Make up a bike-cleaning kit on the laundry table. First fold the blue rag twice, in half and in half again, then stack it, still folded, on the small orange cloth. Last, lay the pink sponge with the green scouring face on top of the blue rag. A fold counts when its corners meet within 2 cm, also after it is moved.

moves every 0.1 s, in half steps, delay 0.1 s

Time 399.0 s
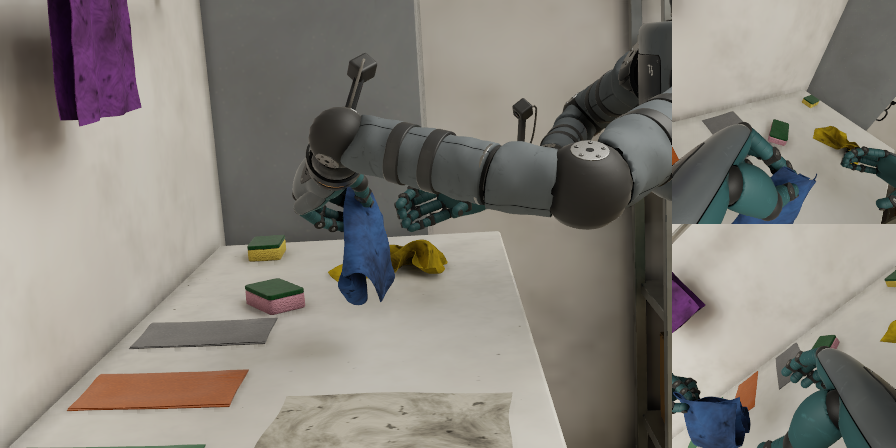C511 R531560571442526422420500560080t515499624i521594625m504594625r487594622l472596607e610539649 L504549532549558565580499440000t515465624i521450626m508449625r487452622l473452609e557536454

hold
R486506479490500510500t500496500i500504500m500504500r500504500l500503499e495554478 L501490498
R469512459479500516500e499606453 L501480496
R464516453475500518500e510624434 L499476494502500501500
R465514454475500518500e521620417 L498476496
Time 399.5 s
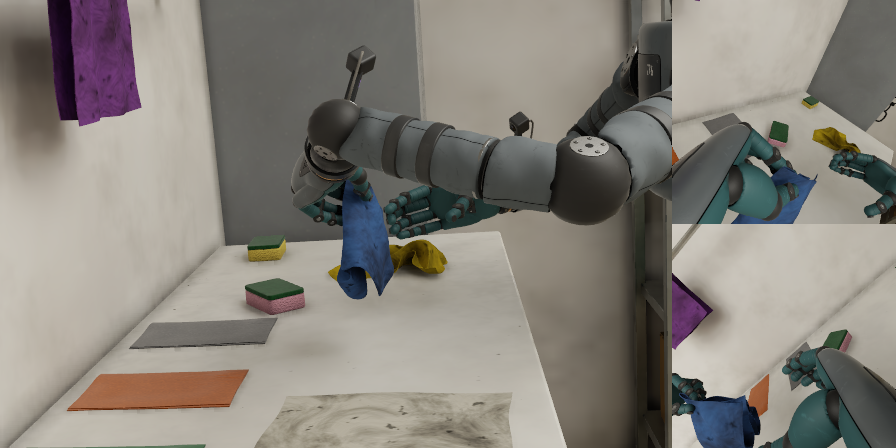C511 R525562564441510420419499559087t515496624i521598625m504598625r487598622l473597606e611557640 L503546531549557566580500440000t515465624i521450626m508449625r487452622l473452609e556535454

R467514455475502518500m500501500e530616396 L500476497
R467514458478502518500e538608374 L501478498
R472512465480500515500e536586370 L501482498
R477510471483500512500e532560372 L500484497
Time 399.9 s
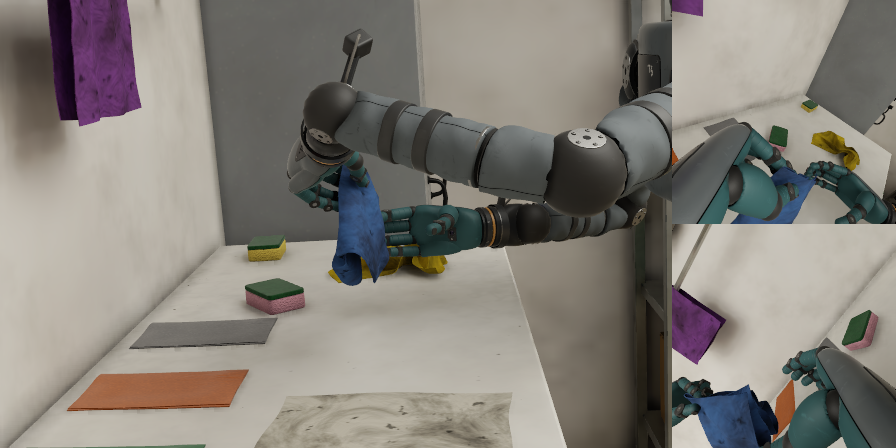C511 R517564555441489420420499560088t515495624i521598625m504598625r487598622l473597606e619579615 L503541531549557566580500440000t515465624i521450626m508449625r487452622l473452609e555533455

R480506474486500511500e529544359 L501486498
R485508480489500507500 L503488500
R495508491 L503494500
R501500498499502502500
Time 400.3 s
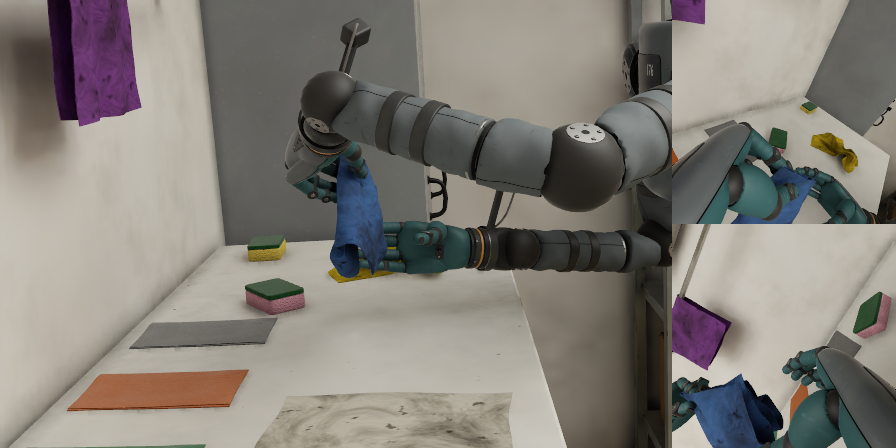C511 R513566550442480421420500560088t515495624i521598625m504598625r487598622l473597606e624586592 L502539530549557566580500440000t515465624i521450626m508449625r487452622l473452609e555532455

hold
hold
hold
hold
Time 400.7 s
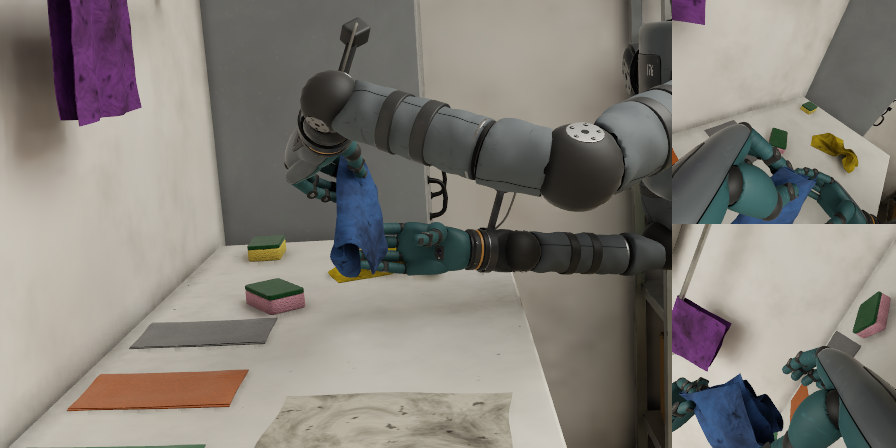C511 R513566551441479422420500560088t515495624i521598625m504598625r487598622l473597606e624586590 L502539530549557566580500440000t515465624i521450626m508449625r487452622l473452609e555532455

hold
hold
hold
hold
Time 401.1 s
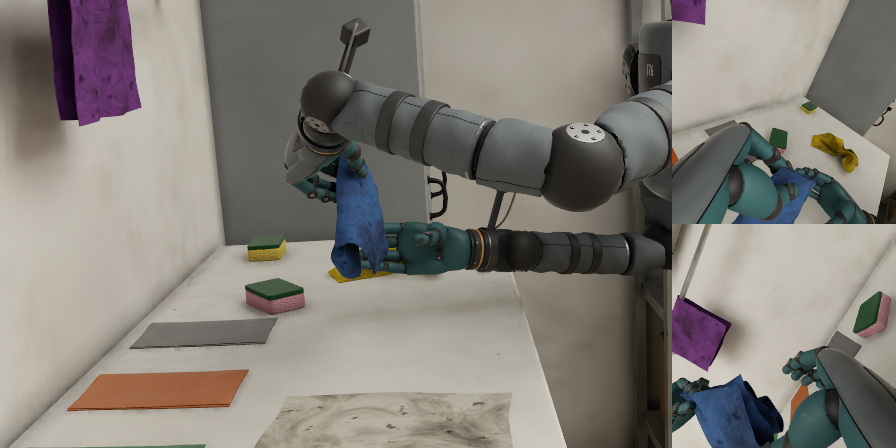C511 R513566550441479422420500560088t515495624i521598625m504598625r487598622l473597606e624586590 L502539530549557566580500440000t515465624i521450626m508449625r487452622l473452609e555532455

hold
hold
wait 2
R493496489
R483492476500498500500
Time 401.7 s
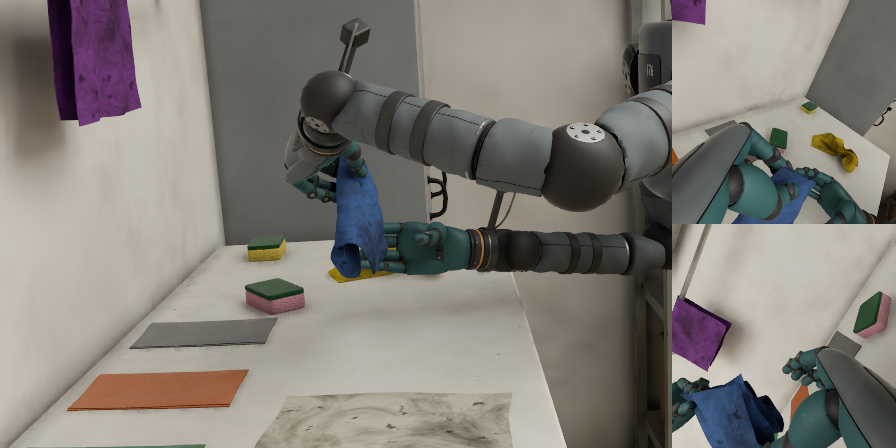C511 R513565550441479422420500560088t515495624i521598625m504598625r487598622l473597606e623586590 L502539530549557566580500440000t515465624i521450626m508449625r487452622l473452609e555532455

R480492471e465502489
R481492469e473502473
R482492468e472500474
R481492469e470498476
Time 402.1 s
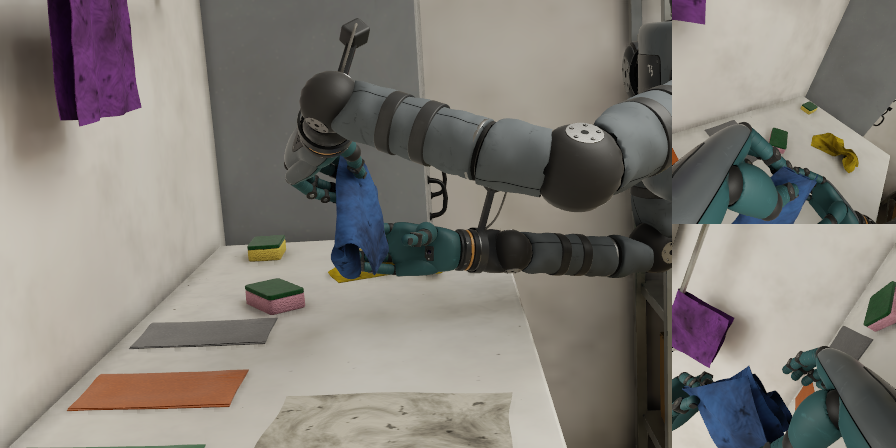C511 R508564543442479421420500560088t515495624i521598625m504598625r487598622l473597606e617586587 L502539530549557566580500440000t515465624i521450626m508449625r487452622l473452609e555532455

R481492472e472498474 L503498503
R483492473
R493496484
hold
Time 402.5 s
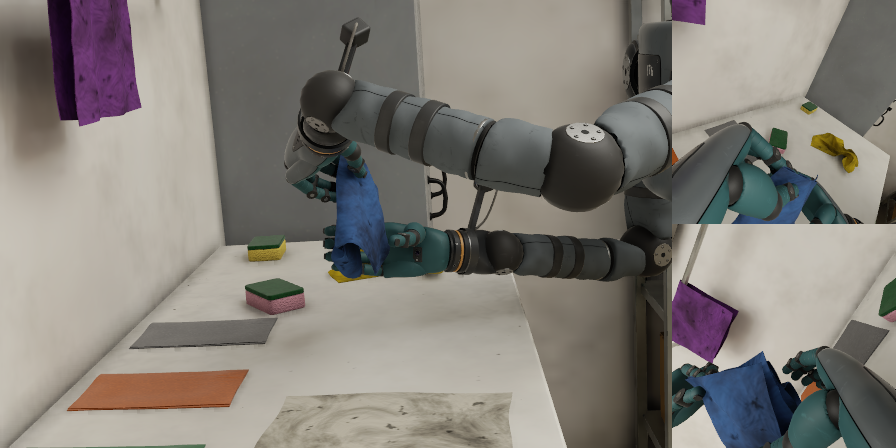C511 R504562537442479421420500560088t515495624i521598625m504598625r487598622l473597606e613586582 L502539530549557566580500440000t515465624i521450626m508449625r487452622l473452609e555532455

R503500503
Rt500504500i500496500m500497500r500498500l500497501
Rt500509500i500491500m500492500r500492500l500492503
Rt500513500i500487500m500488500r500489500l500488503
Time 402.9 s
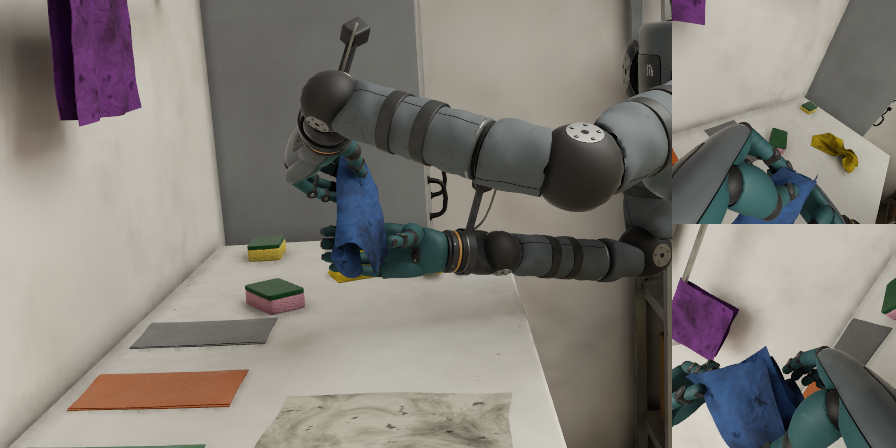C511 R504562537442479421420500560084t515497624i521596625m504597625r487597622l473595607e613586582 L502539530549557566580500440000t515465624i521450626m508449625r487452622l473452609e555532455

Rt500512500i500488500m500488500r500489500l499487501
Rt500512500i500487500m500488500r500489500
Rt500511500i500488500m500488500r500488500
Rt500511500i500488500m500488500r500488500l500494499
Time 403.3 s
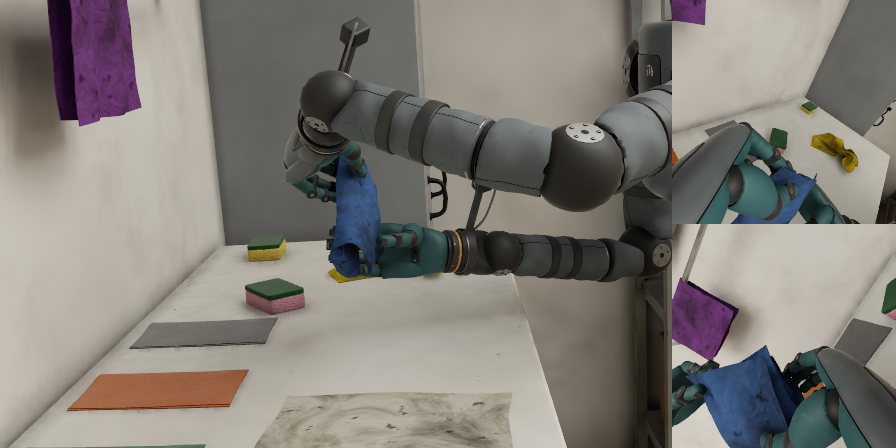C511 R504562537442479421420500560054t515512624i521580625m504582625r487583622l473579610e613586582 L502539530549557566580500440000t515465624i521450626m508449625r487452622l473452609e555532455

Rt500510500i500495500m500489500r500489500l500496500
Rt500504500i500495500m500495500r500494500l500495500
Rt500503500m500496500r500496500l500497500
Rt500499500i500499500m500499500r500497500l500496500
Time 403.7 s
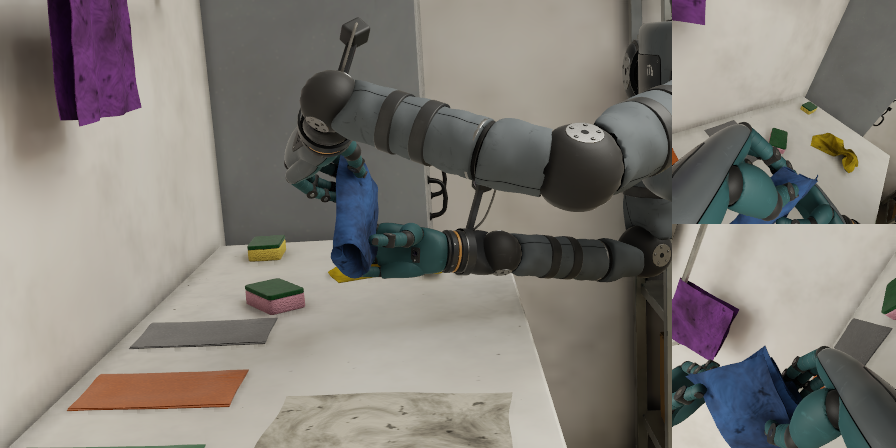C511 R504562537442479421420500560034t515522624i521571625m504571625r487571622l472574609e613586582 L502539530549557566580500440000t515465624i521450626m508449625r487452622l473452609e555532455

Rt500507498i500497499m500497499r500494500l500494500
Rt501514497i500493499m500495499r500494500l500494500
Rt501517496i500491498
Rm500496499l500497500
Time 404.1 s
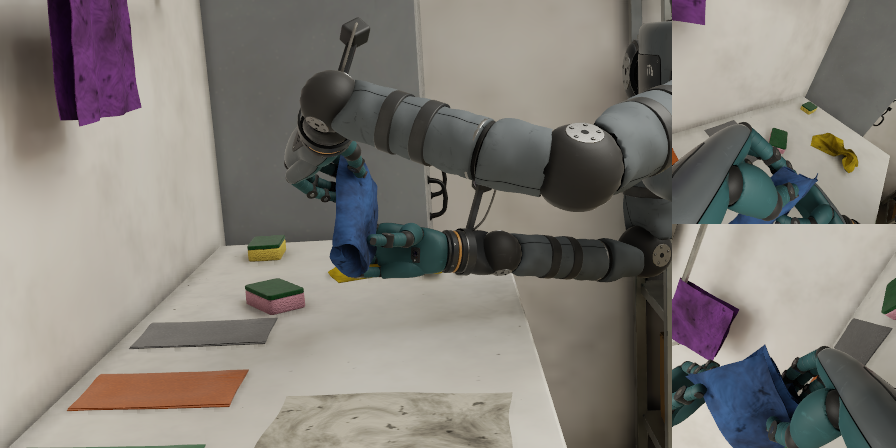C511 R504562537442479421420500560021t515531623i521566624m504567625r487565622l472567609e613586582 L502539530549557566580500440000t515465624i521450626m508449625r487452622l473452609e555532455

Rt500505499m500497499r500497500l500497500
Rt500498502i500500501m500498500r500497500l500497500
Rt499494502i500501501r500497500l500497500
Rt500494502i500502501r500497500l500497500
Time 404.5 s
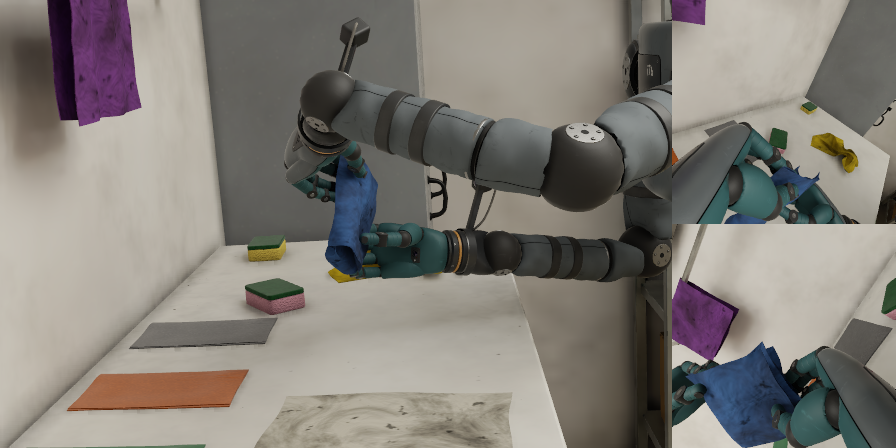C511 R504562537442479421420500560010t516538621i521561623m504563624r487562622l472564609e613586582 L502539530549557566580500440000t515465624i521450626m508449625r487452622l473452609e555532455

Ri500500501m500499501r500497500l500497500
Rt500497501i500501501
hold
R503500503m500499500r500499500l500499500
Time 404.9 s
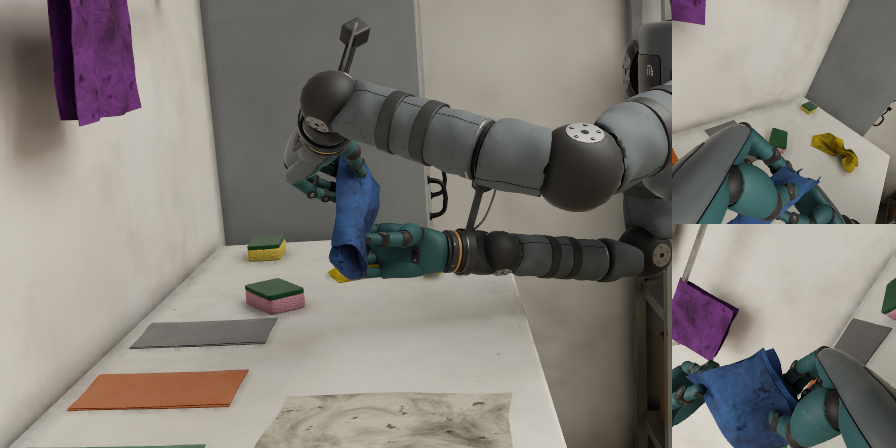C511 R504562537442479421420500560016t516532623i521563625m504562625r487559622l472561609e613586582 L502539530549557566580500440000t515465624i521450626m508449625r487452622l473452609e555532455

Rr500499500l500499500
hold
Rt500499501r500499500
hold
Ri500499500l500499500
Rm500499500r500499500
Rt500501500
Ri500499500r500499500l500499500
Rm500499500
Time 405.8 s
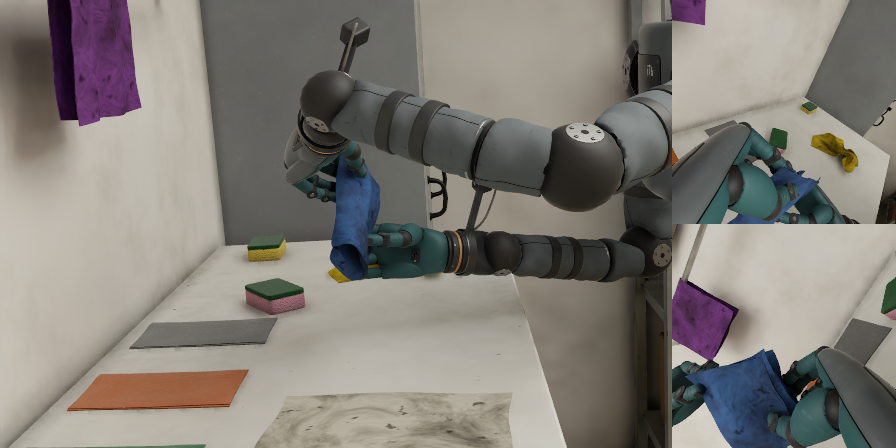C511 R504563537442479421420500560015t515531624i521562625m504561625r487556622l472558609e613586582 L502539530549557566580500440000t515465624i521450626m508449625r487452622l473452609e555532455

Rr500499500
Rt500506498i500497499m500498499
Rt501513496i500493498m500496499l501499500
Rt502519494i499490497m500495498
hold
Ri499493498m500496499r500499500l500499500
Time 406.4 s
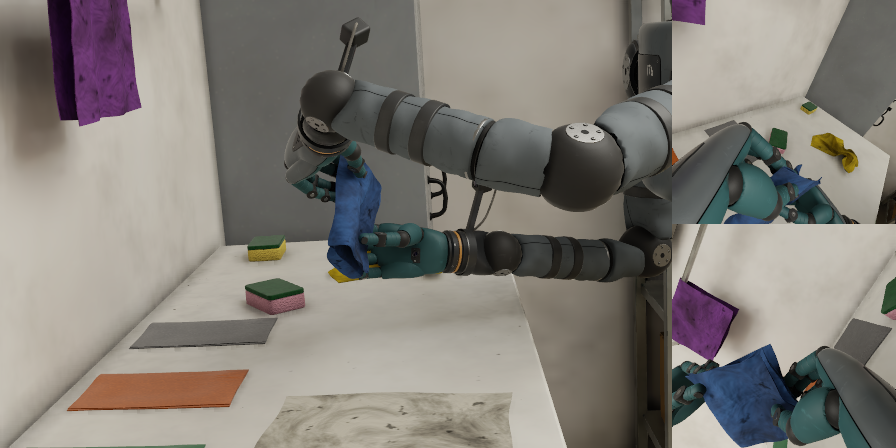C511 R504563537442479421420500560003t516539622i521557624m504557624r487556622l473557609e613586582 L502539530549557566580500440000t515465624i521450626m508449625r487452622l473452609e555532455

Rt501513495r500498500l500499500
Ri500492498
Rt502514495m500495499r500497499l500498500
hold
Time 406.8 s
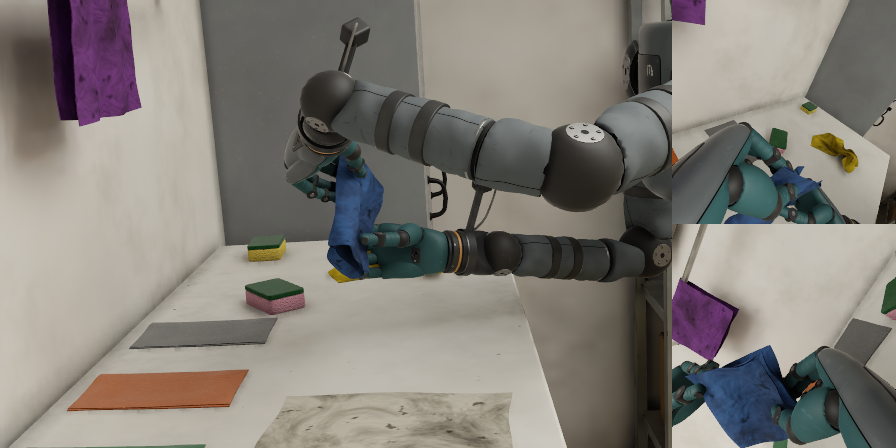C511 R504563537442479421420500560003t515539623i521557625m504556624r487555622l473556609e613586582 L502539530549557566580500440000t515465624i521450626m508449625r487452622l473452609e555532455

Rt502515494i500491497l500498500
Rm500495498r501497500l500498500
Rt501516494
hold
hold
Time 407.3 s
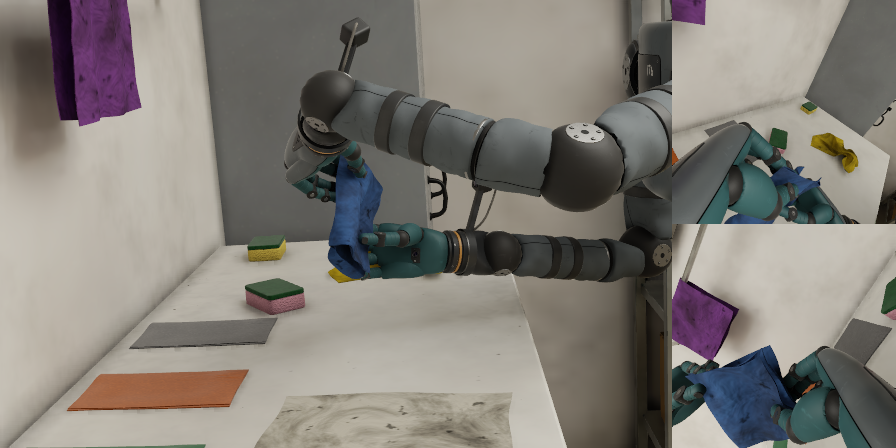C511 R504563537442479421420500560002t516539623i521557625m504555625r488553622l473553609e613586582 L502539530549557566580500440000t515465624i521450626m508449625r487452622l473452609e555532455

Ri499490497m501495498r500498499
hold
hold
Rt501517493m500495498l500499500
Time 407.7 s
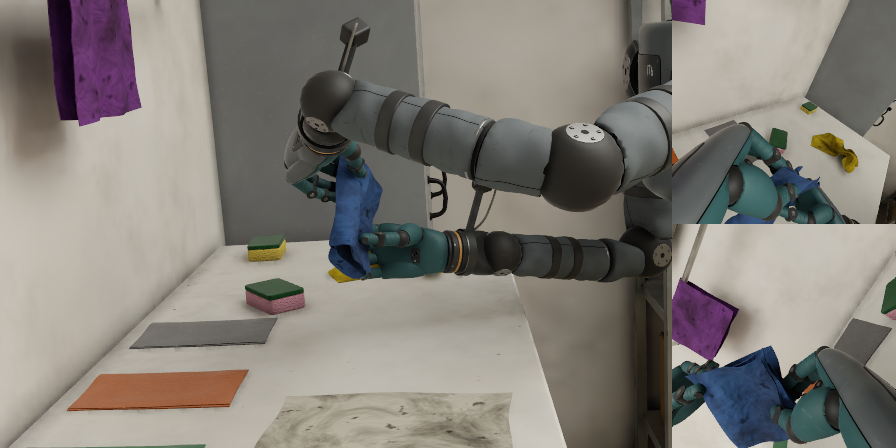C511 R504563537442479421420500560002t516538623i521556625m504555625r487552622l473553609e613586582 L502539530549557566580500440000t515465624i521450626m508449625r487452622l473452609e555532455

hold
hold
R503490505513500497500 L504502495513500497500
R507484508525500495500i499490496m500495498 L502506488527500496500
R510486510529500493500 L500510487531502494500
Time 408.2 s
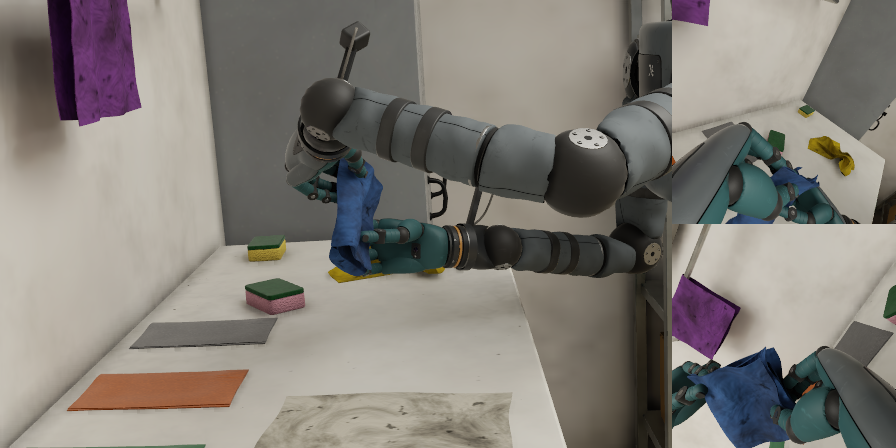C511 R504561537441488420420496559002t516538623i521556625m504555625r487552622l472552609e607584594 L502539529550550571580504441000t515465624i521450626m508449625r487452622l473452609e556535454

R509486508531502494500 L501510486532502492500
R511484506532502492500i500490496 L503510487532502492500
R511484506532502492500 L503510487531504494500
R511484506531504494500e457470537 L503508487531504494500
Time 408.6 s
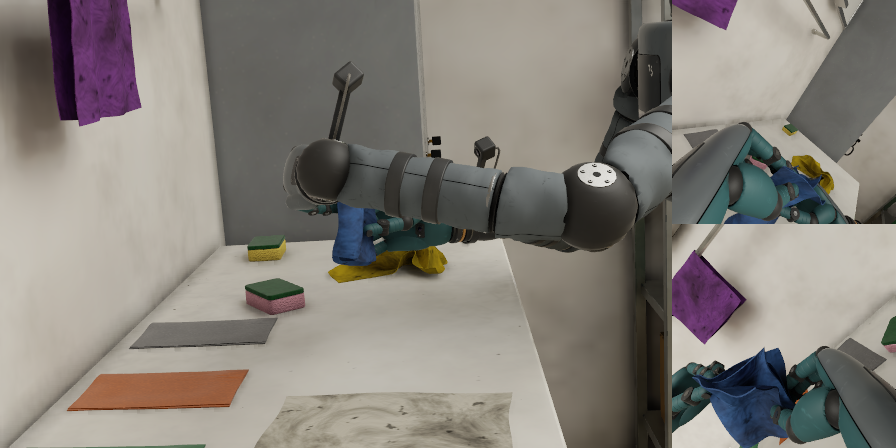C511 R506559538440511421420486559002t516538623i521556625m504555625r487552622l472552609e598578608 L502541526554528579580514441000t516464624i521450626m508449625r487452622l473452609e558543456

R508484506531506494500 L502508488531506494500
R508484506531506494500 L503508490531506494500
R509486505531506494500 L503508490531506494500
R510484503531506494500 L503508490531508494500e486524546
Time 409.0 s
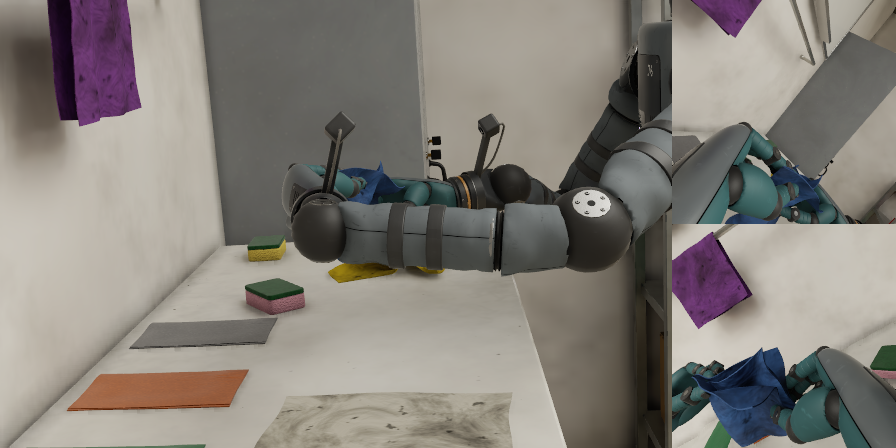C511 R507557540438532429422476558002t516538623i521556625m504555625r487552622l472552609e591574612 L502542523558506581578524443000t516464624i521449626m509449625r487452622l473452609e558549461

R510484503529506496500 L502508491529508496500e481520555
R509484505528508494500 L502510491528508494500e477510556
R509486505528508494500 L503508493526510493500e473498555
R507492503518504497500 L505502497518506497500e478494536
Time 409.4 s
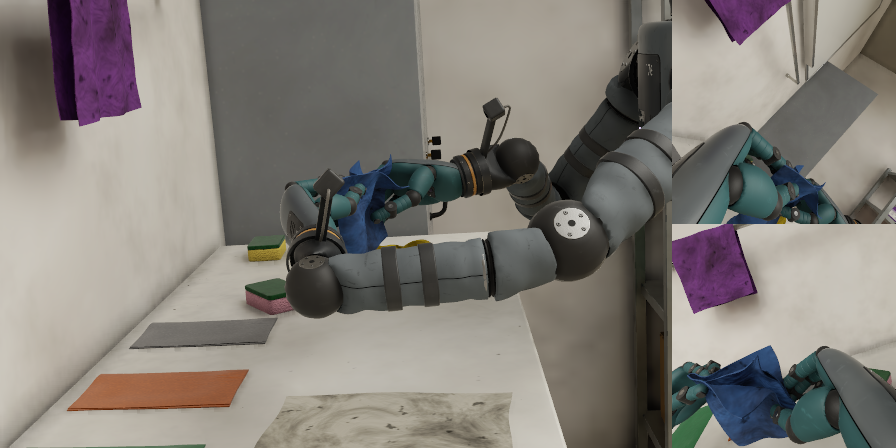C511 R509555541436548440424468556002t516538623i521556625m504555625r487552622l472552609e585571611 L502543520562488578576532444000t516464624i521449626m509449625r487452622l473452609e556552469

L506498499506502499500
hold
L506498502
R502498501
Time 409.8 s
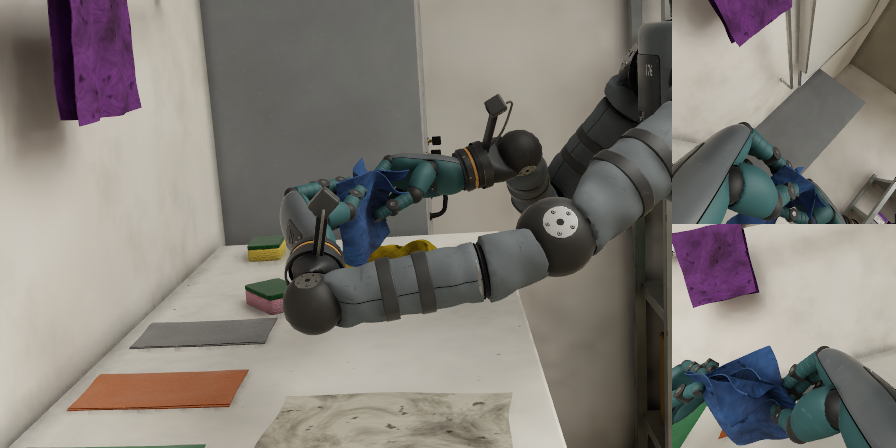C511 R509554541436552443424466555002t516538623i521556625m504555625r487552622l472552609e583570610 L502543520563484576576534444000t516464624i521449626m509449625r487452622l473452609e554552473

hold
L505496504
L506496505
hold
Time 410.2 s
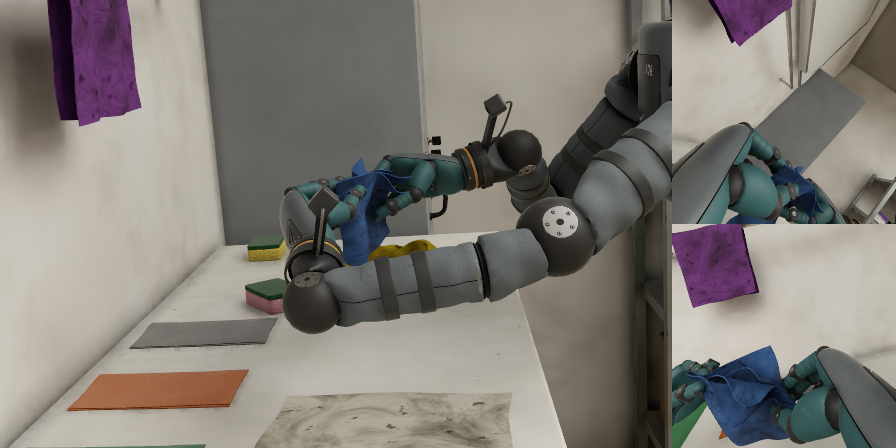C511 R509554541436552443424466555002t516538623i521556625m504555625r487552622l472552609e583570610 L502543520563484576575534444000t516464624i521449626m509449625r487452622l473452609e554552473

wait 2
Li497525487
Lt504463481i498520490m496508495r501502498l499497500
Lt501486494i499500499m496496499r500490500l497487502
Lt499509500i500484501m497483501r499481500l498479501
Lt499516501i501480501m499485500r500479499l500478500
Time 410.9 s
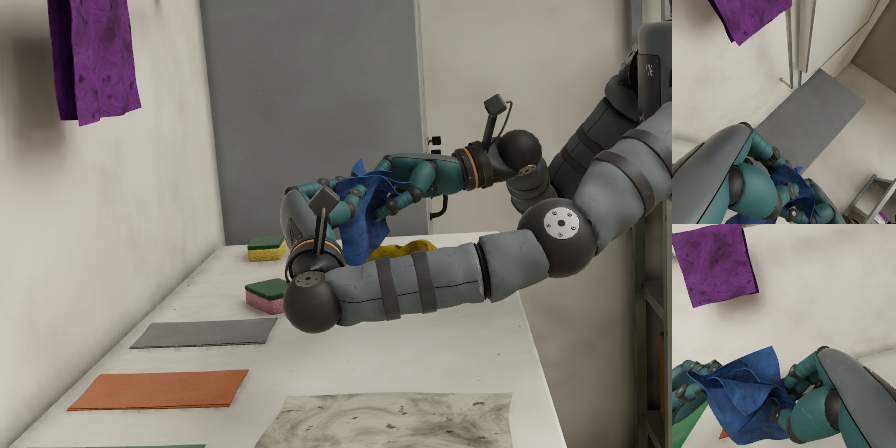C511 R509554541436551443424466555002t516538623i521556625m504555625r487552622l472552609e583570610 L502543520563484576576534444002t516463623i520446626m505445625r487447622l471445610e554552473

Lt499520501i501478499m499482499r501484499l501486499
Lt500512500i500489498m500491499l501492499
Lt500503500i500498499m500495500
Lm500500501
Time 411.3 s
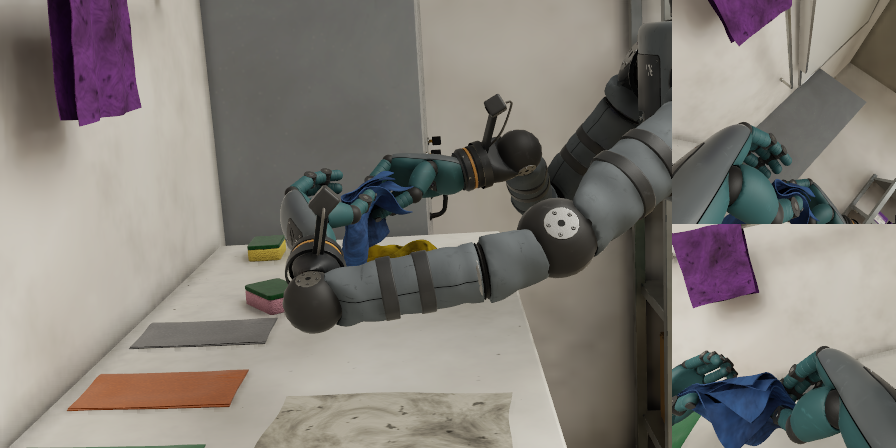C511 R509554541436552443424466555002t516538623i521556625m504555625r487552622l472552609e583570610 L502543520563484576576534444039t515480624i521426625m504427625r488428621l472427609e554552473

R521494515507504495500 L505496491497502503500t500502500i500498500m500497500r500496500l500495500
R546490532519506487500 L502494476491504508500t500503500m500497500
R552488534527502483500e482478516 L502492468486502511500
R542490524529496483500 L504492470481500513500
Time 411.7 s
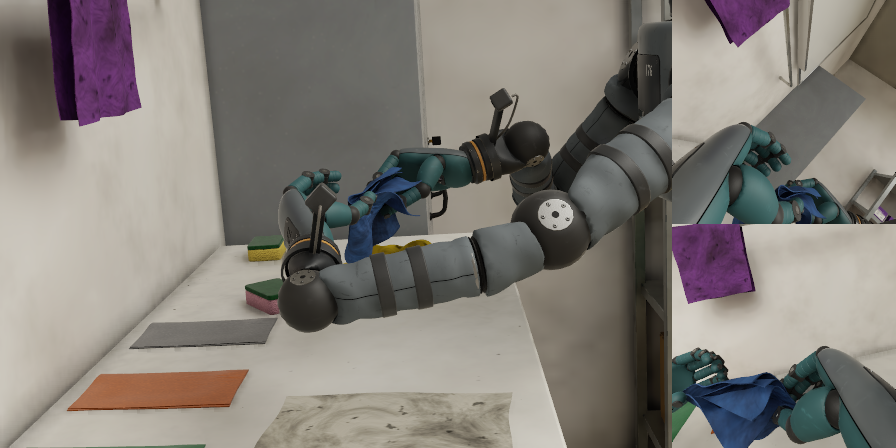C511 R515553545438560450423466554002t516538623i521556625m504555625r487552622l472552609e581568612 L501543516565489575573535442042t515482624i521425625m504424625r488424621l472422609e551546473

R530494514529492483500 L507494472480498515500
R522496510528490484500 L509492474479496519500
R518494507527488486500 L511492473478496521500
R510494503529486487500 L511492473476494520500t500501500i500499500m500499500r500499500l500499500
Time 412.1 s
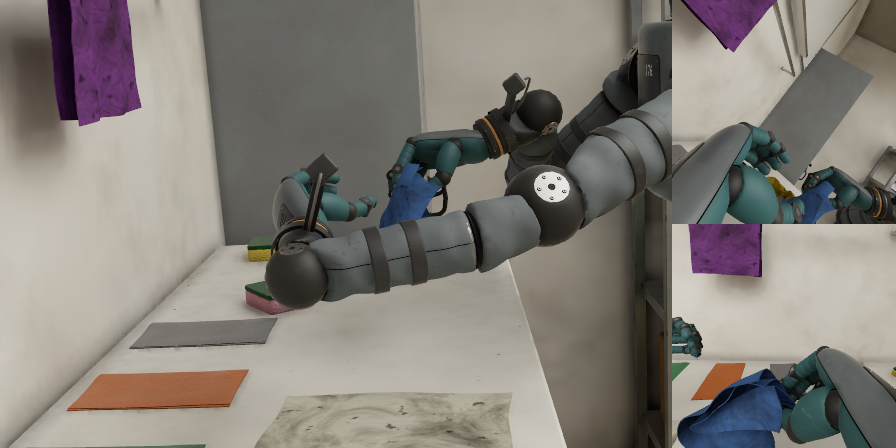C511 R522553549449577461416466541002t516538623i521556625m504555625r487552622l472552609e575562612 L501543510564510577570535438043t515482624i521424625m504424625r488424621l472421609e551542467

R504496501529484490500 L513494472478494521500t500503500i500497500m500497500r500497500l500497500
R501498498528486491500 L516496471478496521500m500497500
R501500498528486491500e476470498 L518498471480494522500
R501502498528484494500 L521500468481494523500r500499500
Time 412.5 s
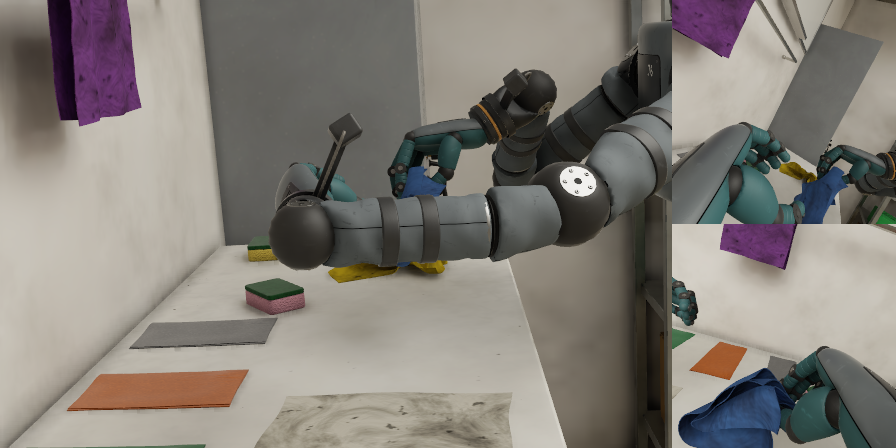C511 R523553549460588475409465524002t517538623i521556625m504555625r487552622l472552609e570556611 L503543503557532575567534434048t515485624i521421625m504421625r488421621l472419609e556541458

R501504498528484497500 L522500466480494525500
R501504496528484497500 L526502467480496525500
R502506494527482499500 L529506464480494525500
R502506494526480500500 L530508463480492528500
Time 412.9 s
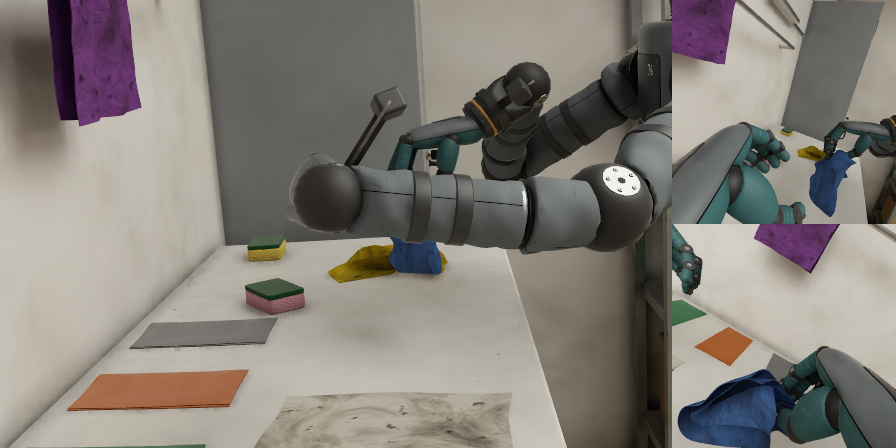C511 R522554548465593490406465505002t517538623i521556625m504555625r487552622l472552609e566551611 L507545494546553571563537432049t515485624i521421625m504421625r488421621l472419609e564541448

R502508491526480500500 L533510462482492529500
R502508491526480503500r500498500 L537510461482494529500
R502510488525478505500 L540512460482494529500
R503512487523478506500 L540514460483492530500e569478453
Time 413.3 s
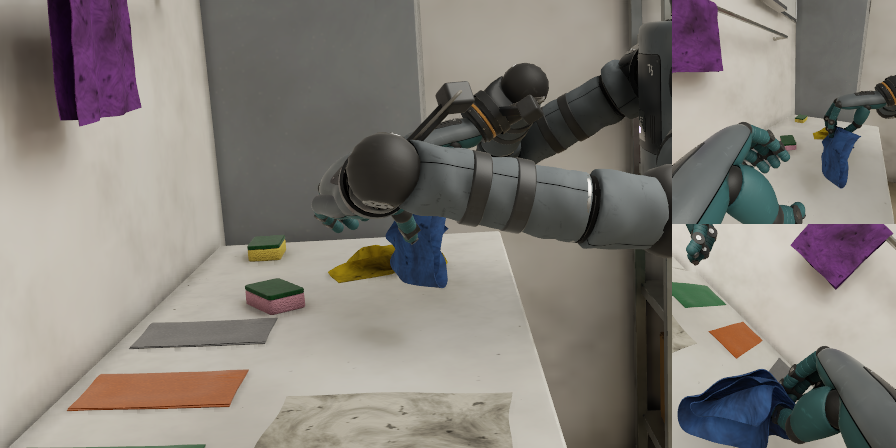C511 R522556547464593503408465483002t517538623i521556625m504555625r487552622l472552609e564548610 L513548485528572564559540430049t515485624i521421625m504421625r488421621l472419609e577540438

R502508491516484505500 L529510474488494521500
R503502497 L515502491
hold
hold
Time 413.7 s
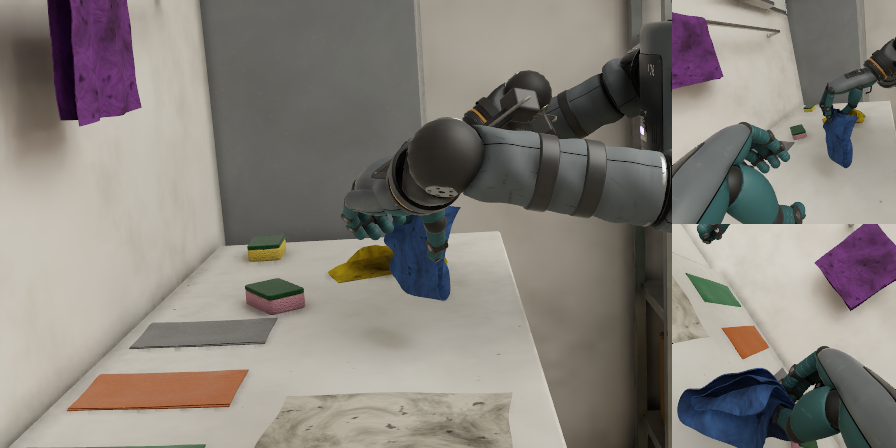C511 R522557545461592509411465471002t517538623i521556625m504554625r487551622l472552609e564547610 L517550480516579560556542429049t515485624i521421625m504421625r488421621l472419609e585537433

hold
R504498501500500500500
hold
L504500501
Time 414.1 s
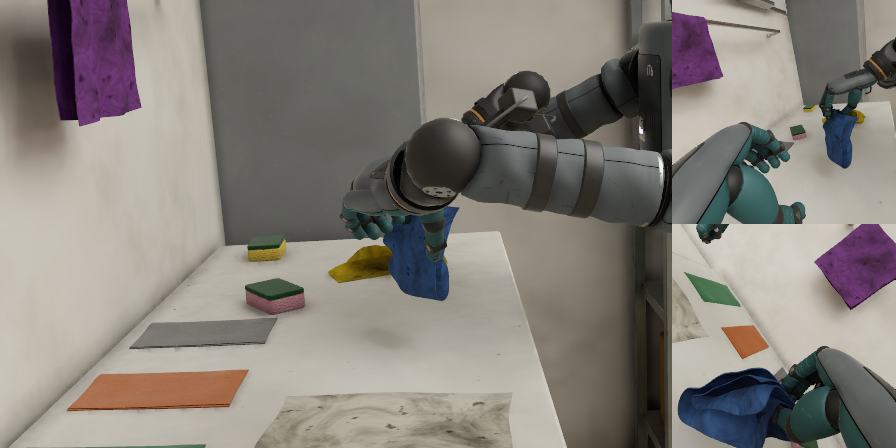C511 R522557545462592509411466471002t517538623i521556625m504554625r487551622l472552609e564547610 L517550480516579560556542429049t515485624i521421625m504421625r488421621l472419609e584537433

hold
hold
hold
R503496493515496497500
R505492484532492492500e467464461
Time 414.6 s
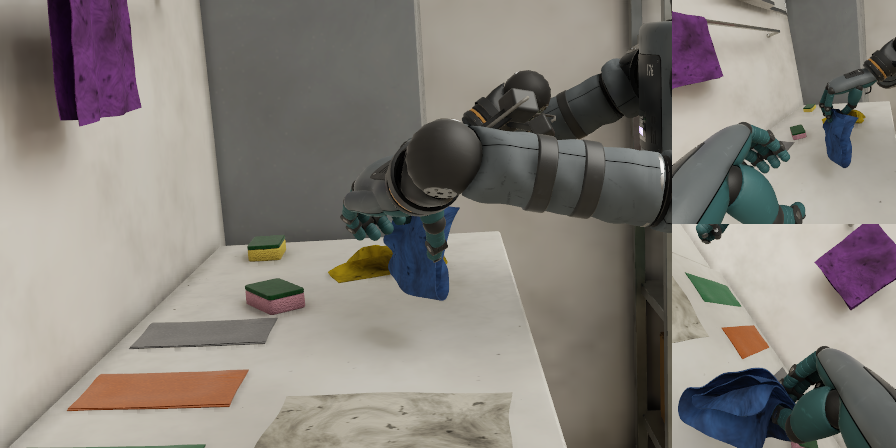C511 R522557545462592510411466470002t517538623i521556625m504554625r487551622l472552609e562546609 L517550480516579560556542429049t515485624i521421625m504421625r488421621l472419609e584537433

R508492478535488492500e466452457
R510494478533486494500e469442465
R512496479534484496500e473432470
R512498479531484500500e479434472
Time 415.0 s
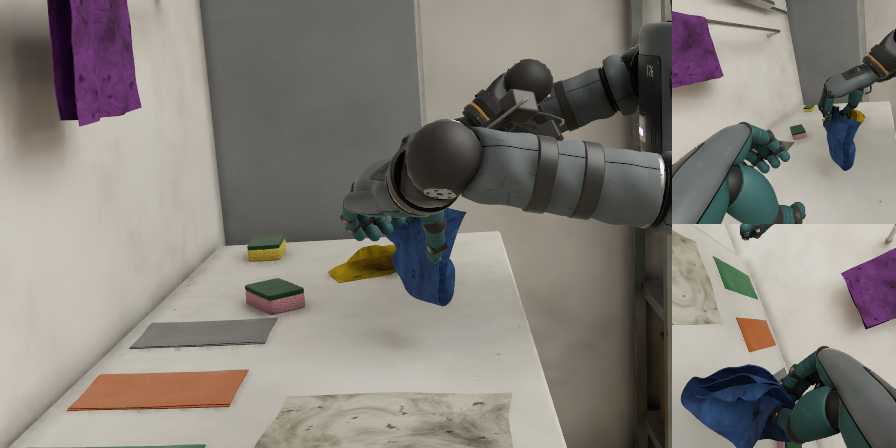C511 R523556540465588531413481455002t517538623i521556625m504554625r487551622l472552609e555533601 L517550479517578560556542429049t515485624i521421625m504421625r488421621l472419609e584537433

R513498477530482501500e484440469
R516500477527478501500e489444473
R516500477526476503500e492454478
R516500477522476505500e496470473
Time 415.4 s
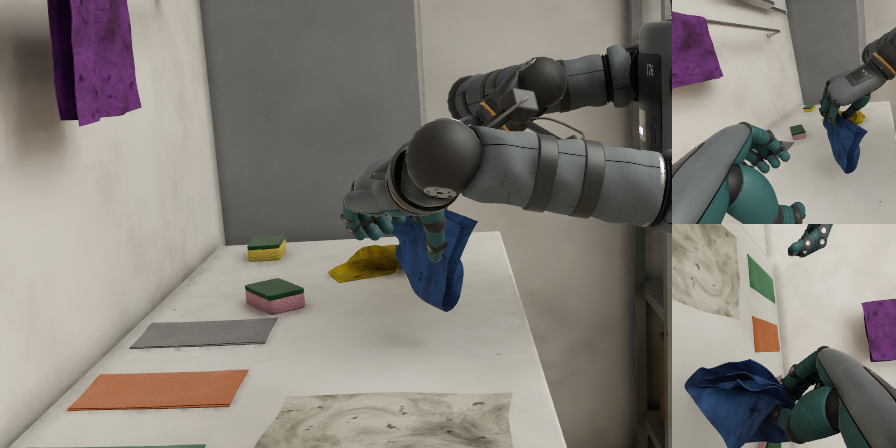C511 R526556535458579545421493439002t518538623i521556625m504554625r487551622l472552609e553521594 L517550480517579560556542429049t515485624i521421625m504421625r488421621l472419609e585537433

R519502477521476506500e496482476
R520504475518474507500
R521504474516472508500
R523508475515470510500
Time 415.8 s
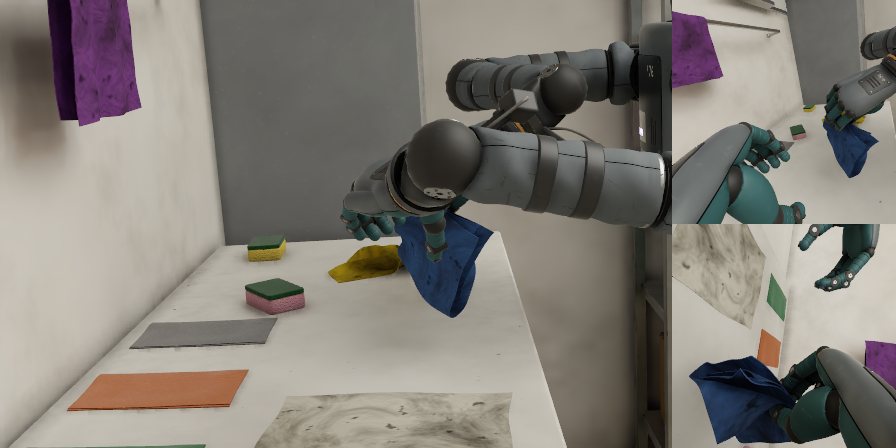C511 R529556530445569547435500424002t518538623i521556625m504554625r487551622l472552609e552518589 L517550480517579560556542429049t515485624i521421625m504421625r488421621l472419609e584537433

R526510472514468509500
R527510473514468509500
R528514471511468509500e499514489
R530514470508466509500e501536496
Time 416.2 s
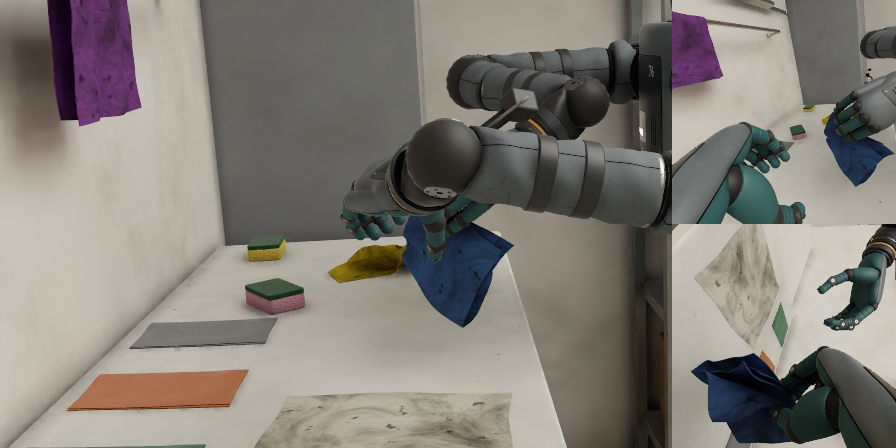C511 R533558523430560539455505411002t518539623i521556625m504554625r487551622l472552609e552518586 L517550480516579560556542429049t515485624i521421625m504421625r488421621l472419609e584537433

R530516470507466511500e500536500
R527516473505468509500e502536504
R518510484502480504500e503526503
R508502496499494502500e502510501
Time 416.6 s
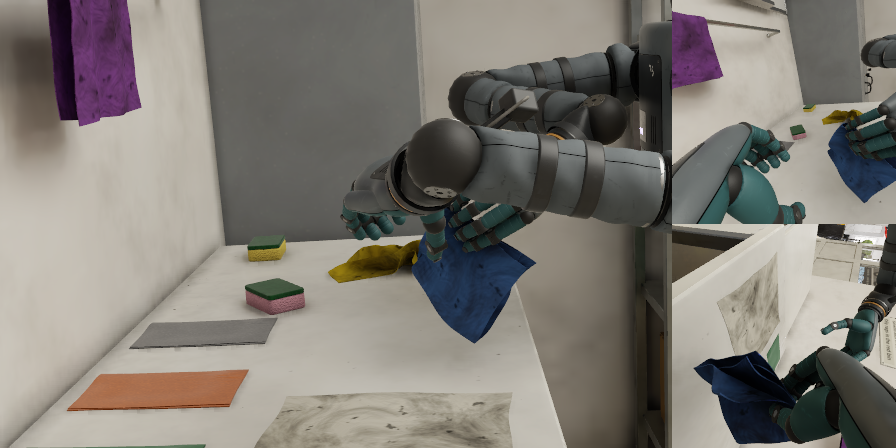C511 R538561516419553524477508403002t518539623i521556625m504554625r487551622l472552609e552525586 L517550480517579560556542429049t515485624i521421625m504421625r488421621l472419609e584537433

Rt499517494e500506503
R503498503500500500500
hold
Rm501494498
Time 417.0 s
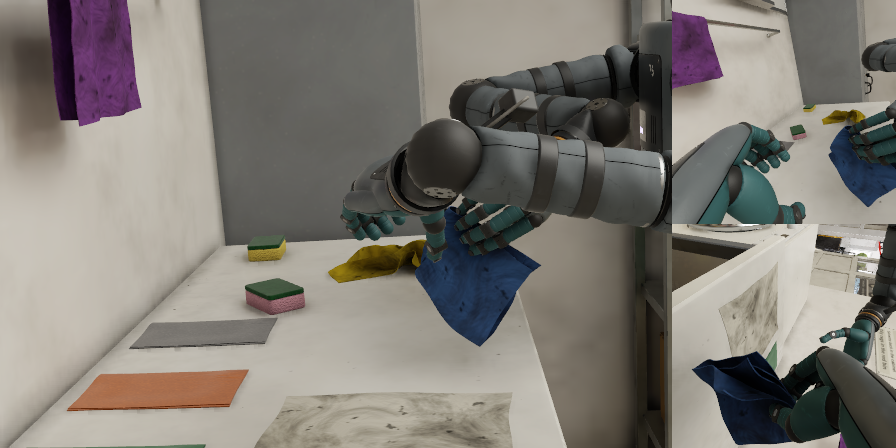C511 R539561515418553522478507403002t518539623i521557625m504555625r487551622l472552609e552526587 L517550480516579560556542429049t515485624i521421625m504421625r488421621l472419609e584537433

Rt499517493
Ri499488496l500499500
Rr500498499
hold
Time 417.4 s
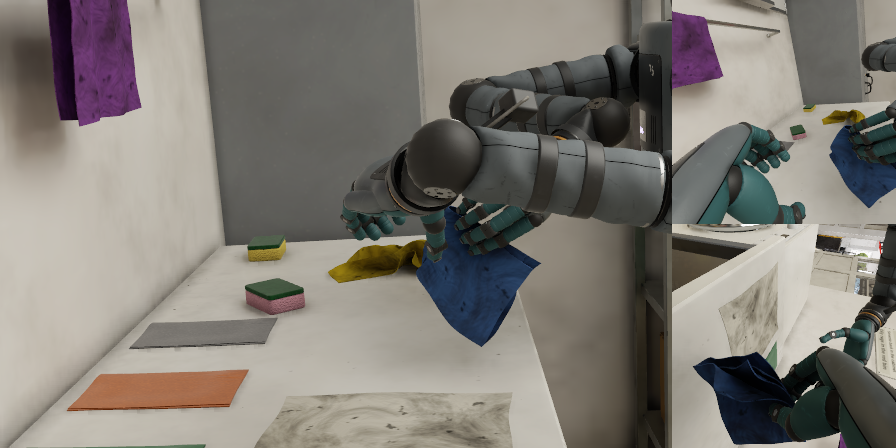C511 R539561515418553522478507403002t518539623i520557626m504554626r487551622l472552609e552526587 L517550480517579560556542429049t515485624i521421625m504421625r488421621l472419609e584537433

Rt499518493
hold
Rm500494497
hold
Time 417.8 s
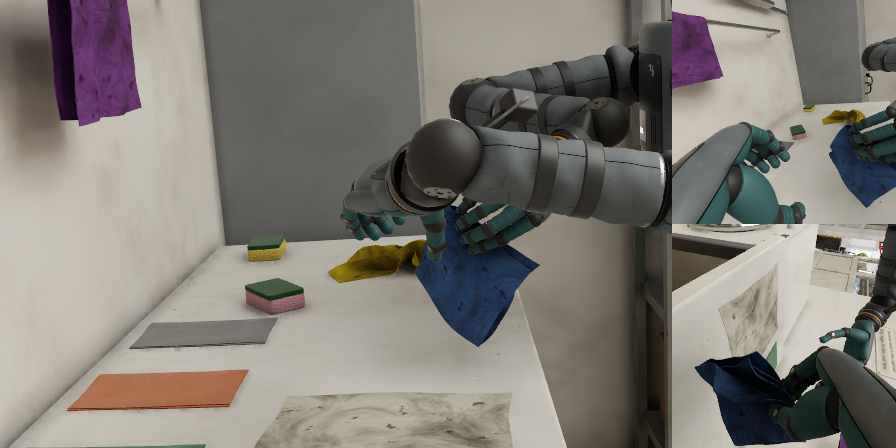C511 R539561515418553522478507403002t518539624i520557626m504554625r487550622l472551609e552526587 L517550480517579560556542429049t515485624i521421625m504421625r488421621l472419609e584537433

hold
hold
R504510508485498503500
R506518515469496506500
R508524522465494505500
